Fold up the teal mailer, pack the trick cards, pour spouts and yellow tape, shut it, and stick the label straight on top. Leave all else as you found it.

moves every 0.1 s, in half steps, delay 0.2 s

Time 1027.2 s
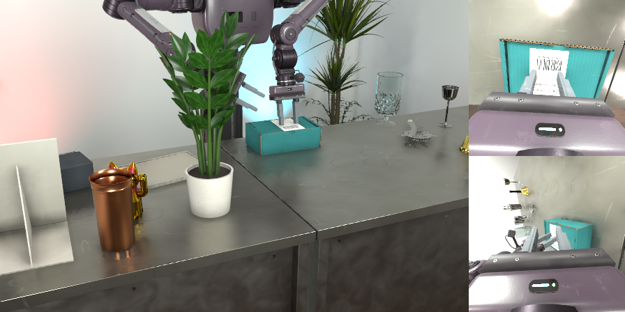C521 R521604634586550512452586483036e412531675 L546631666506598482406500467042e590519717

L520490447518500507500e472514483
L515510460513500506500e474524483
L506522487e484520489
L502526502
L501526506500500500500
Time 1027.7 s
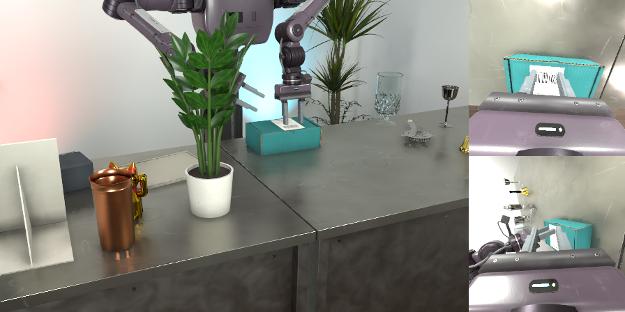C521 R521604634586550512452586483036e411531675 L549630657503599490406500467042e587521715

L501514504
hold
hold
hold
hold
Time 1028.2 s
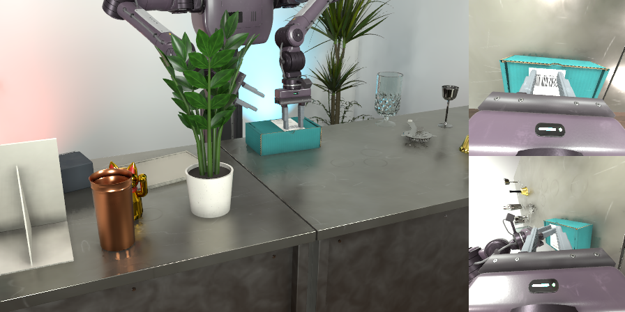C521 R521604634586550512452586483036e412531675 L550632657503599490406500467042e586523714

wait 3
R502498500
hold
R502498502
hold
hold
L501510504
R502490502e506490497 L501502504e497500496
R502472502e506474497 L501484504e495482497
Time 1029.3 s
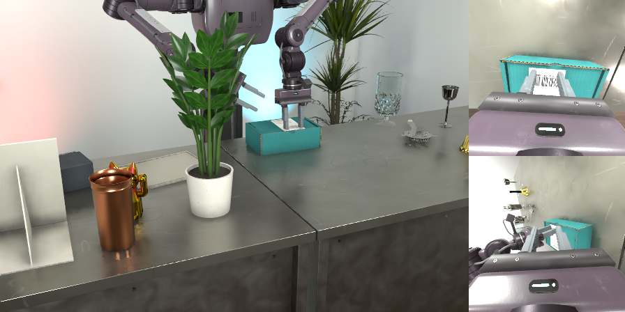C521 R521604634586550512452586483036e412531675 L550632657503599491406500467042e586523714

R500458502e504464497 L501464504e498466498
R499450506e502458498 L501448504e500458500
R500446508e504454497 L501446506e498454500
R501456506e506462497 L501456506e498464498
R502468502e509468494 L500468502e495470497
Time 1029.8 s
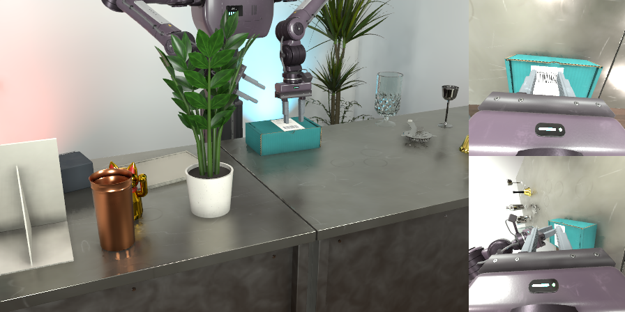C521 R521594634586550512452586483036e411520676 L550624657503599490406500467042e587513714

R502482500e511476492 L502482500e493480495
hold
hold
hold
hold
